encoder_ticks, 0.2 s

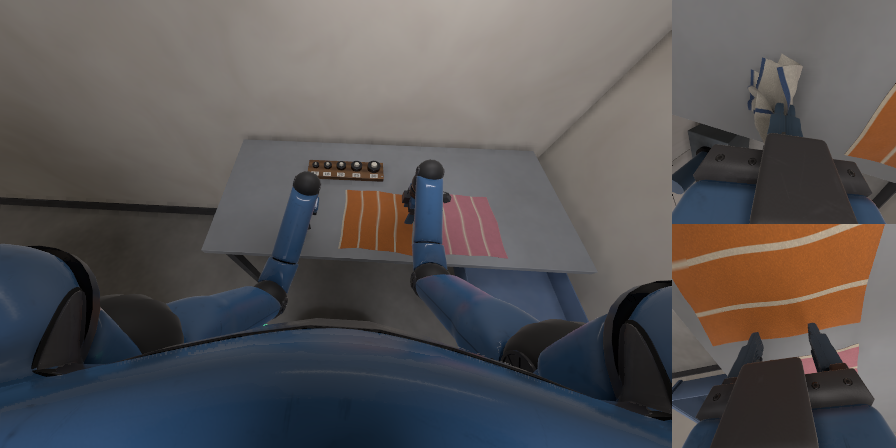R joints 4 24 83 0 -107 -90, 575 -248 861, 0 0 -100, 100 -6 0, 66. L joints -15 14 101 -15 -109 9, 528 155 884, 15 22 -96, 2 -98 -22, 3. Torso joints 677. Base. Camera 97 3 1586, 50 3 -87, 6 -100 0
2090,2321,2997,2048,827,1022,66,1880,2209,3196,1873,808,2149,3,677,0,0,2048

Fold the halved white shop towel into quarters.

2091,2321,2997,2049,828,1022,66,1820,2245,3094,1828,809,2201,0,677,0,0,2048
